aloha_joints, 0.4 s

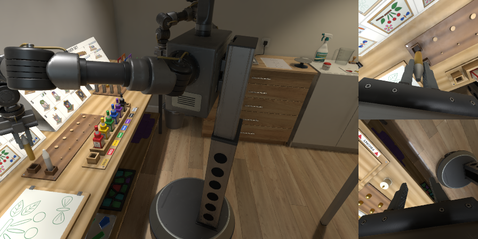R joints 128 63 -132 120 -76 11 -117, 416 -443 174, 0 0 -100, -98 18 0, 50. L joints 108 49 -122 80 -74 15 88, 557 481 135, 1 0 -100, -51 -86 0, 20. Torso joints 729. Base. Camera -164 882 668, 26 -80 -54, -94 -34 5
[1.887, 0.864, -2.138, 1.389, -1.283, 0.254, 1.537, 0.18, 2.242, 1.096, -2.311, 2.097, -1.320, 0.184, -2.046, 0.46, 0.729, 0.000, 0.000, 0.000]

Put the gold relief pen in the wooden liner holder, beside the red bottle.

[2.147, 0.921, -2.231, 1.782, -1.321, 0.290, 1.816, 0.08, 2.243, 1.093, -2.309, 2.096, -1.320, 0.186, -2.044, 0.46, 0.728, 0.000, 0.000, 0.000]
